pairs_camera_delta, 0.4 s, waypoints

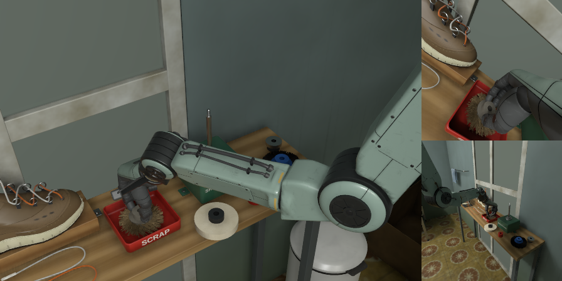R -159 151 1088, 2 79 61, -52 -51 68, 28, tips 20 30 149, 31 77 150, 8 77 150, -14 52 67. Camera 827, -2 -79 -61

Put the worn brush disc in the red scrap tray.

position x=+0 y=+1 z=+1 grip=+2 thumb thumb_x=+0 thumb_y=-1 thumb_z=+0 index index_x=+0 index_y=+1 index_z=+0 middle middle_x=+0 middle_y=+1 middle_z=+0 ring ring_x=+0 ring_y=+0 ring_z=+0
